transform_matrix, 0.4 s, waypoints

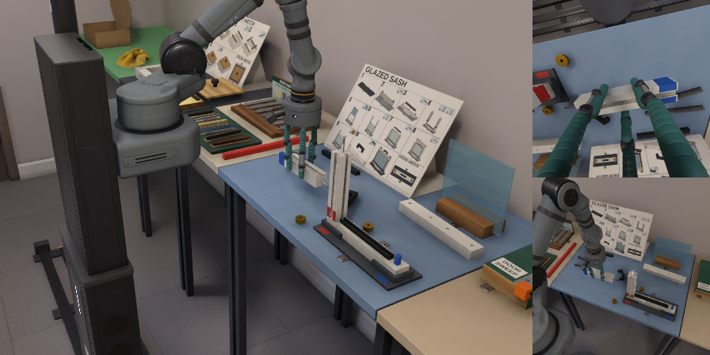R 476 11 86, 0 0 -100, -54 84 0, 52. Base. Camera -295 -1159 769, 44 77 -45, 87 -49 1
matrix: -0.844 -0.537 0.003 0.476 -0.537 0.844 -0.004 0.011 0.000 -0.005 -1.000 0.086; gripper: 0.052
base: 0.000 0.000 0.000

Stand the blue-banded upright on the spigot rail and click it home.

matrix: -0.843 -0.538 -0.005 0.477 -0.538 0.843 -0.001 0.011 0.005 0.002 -1.000 0.238; gripper: 0.043
